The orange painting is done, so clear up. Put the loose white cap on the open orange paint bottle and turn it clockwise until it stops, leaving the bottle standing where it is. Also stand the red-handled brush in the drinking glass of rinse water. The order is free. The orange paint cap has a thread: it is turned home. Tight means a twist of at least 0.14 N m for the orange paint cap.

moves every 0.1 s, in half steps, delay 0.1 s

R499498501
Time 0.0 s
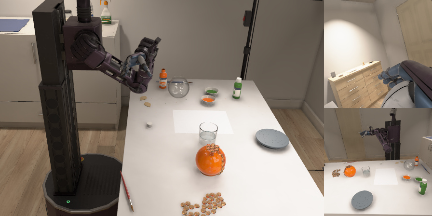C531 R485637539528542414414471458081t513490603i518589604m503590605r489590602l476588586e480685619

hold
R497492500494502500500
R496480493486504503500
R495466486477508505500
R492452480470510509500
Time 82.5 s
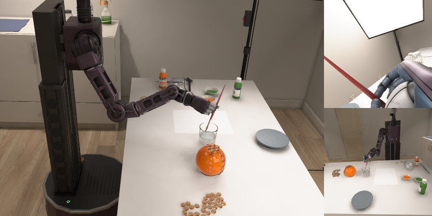C531 R569688569588542522535476409000t515529590i516544591m505537554r492536548l482534544e460701579

R499554501e486510508
R499542501
R499532501
R499522501
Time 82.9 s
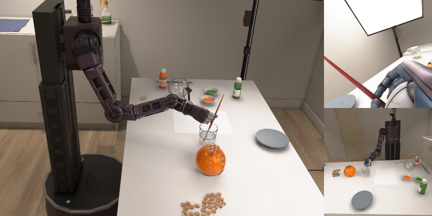C531 R569699569588542522535476409000t515529590i516544591m505537554r492536548l482534544e457704581

hold
hold
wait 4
R499496501
hold
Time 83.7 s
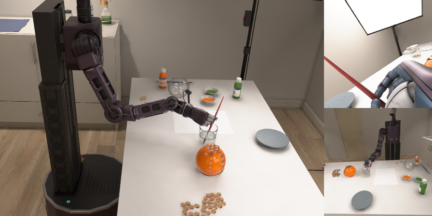C531 R569701569588542522534476409000t515529590i516544591m505537554r492536548l482534544e456704582

R499498501
hold
Rt500503499i500497498
Rt500501500i500499500
Rt500499500i500501500
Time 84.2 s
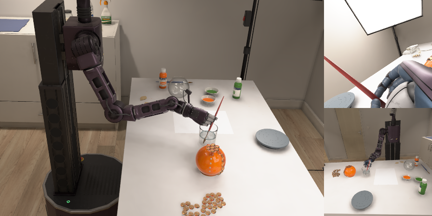C531 R569701569588542522534476409000t515529590i516544591m505537554r492536548l482534544e456704582

Rt500497500i500503500
Rt500494501i500505500
Rt500492501i499510500m500499504r500499503l500500502
Rt500497500m500500505l500499503
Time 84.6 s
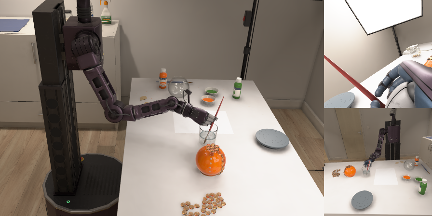C531 R569701569588542522534476409004t514526591i516548591m505537554r492536548l482534544e456704582

Ri499505500m500500505
R496496501t500496499i499507500m500500504r500500502
R484490498t499490501i498510500m500500503l500500501
R472480497t499491501r500500502l500500501
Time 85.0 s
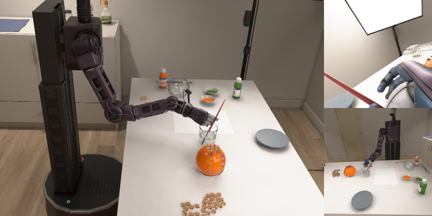C531 R569700569588542522534476409012t514522591i515557592m505537560r492534551l482533547e456704582

R458464491t499495500m500500501l500500501
R449450488i500502500r500500502l500500501
R446444488r500499503l501500502
R448440489e474496459
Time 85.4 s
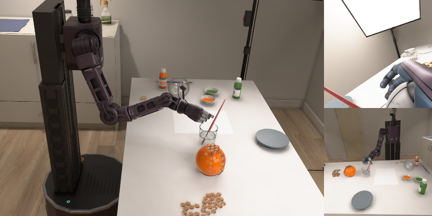C531 R561694567588542522534476409025t513513591i513565592m505537562r492534553l482533548e451706578

R456444492
R463450494
R472460494
R479468495
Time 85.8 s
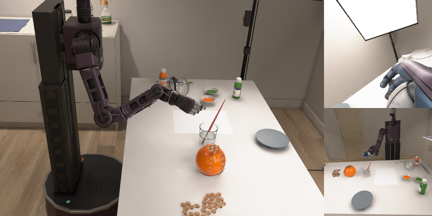C531 R552683565588542522534476409025t513513591i513566592m505537562r492533556l482533550e447705571

R487480498
hold
hold
hold
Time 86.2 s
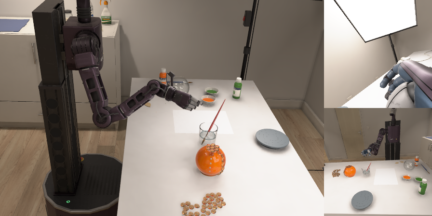C531 R549679564588542522534476409025t513513591i513566592m505537562r492533556l482533550e446704569

hold
hold
R499500501
hold
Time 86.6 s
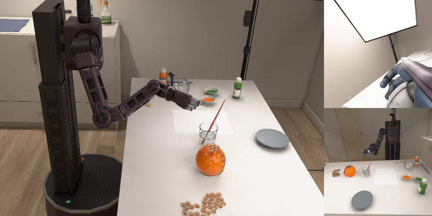C531 R549679564588542522534476409025t513513591i513566592m505537562r492533556l482533550e446704569

R500500503
R500500503
hold
hold
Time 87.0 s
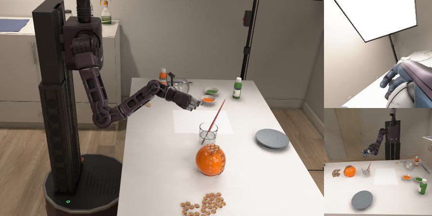C531 R549679564588542522534476409025t513513591i513566592m505537562r492533556l482533550e446704569

hold
hold
hold
hold
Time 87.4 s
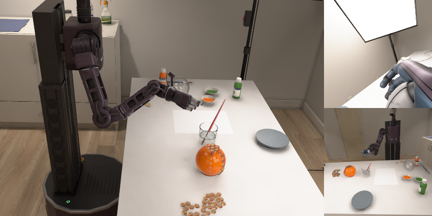C531 R549679564588542522534476409025t513513591i513566592m505537562r492533556l482533550e446704569

hold
hold
hold
hold
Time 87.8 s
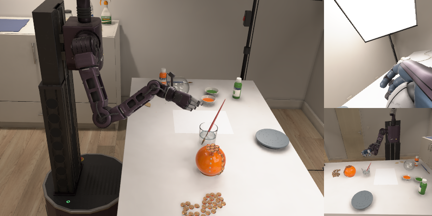C531 R549679564588542522534476409025t513513591i513566592m505537562r492533556l482533550e446704569

hold
hold
hold
hold
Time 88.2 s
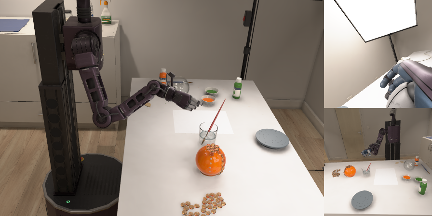C531 R549679564588542522534476409025t513513591i513566592m505537562r492533556l482533550e446704569

done
